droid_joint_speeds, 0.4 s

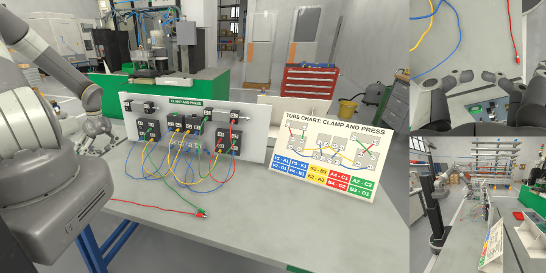R joints -60 51 -40 109 -113 -46 27, 513 253 918, 1 5 -100, -87 50 2, 14, tips 0 -20 158, 30 124 157, 0 18 161, -30 125 157. Torso joints 874. Base. Camera -166 -378 1392, 87 19 -45, 21 -98 -2

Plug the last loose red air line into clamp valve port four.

[-0.28, 0.00, 0.22, 0.13, -0.16, 0.21, -0.68, 0.90, 0.000, 0.000, 0.000, 0.000, 0.000, 0.000, 0.000, 0.000, 0.000, 0.000, 0.000, 0.000, 0.000, 0.000, 0.000, 0.000]
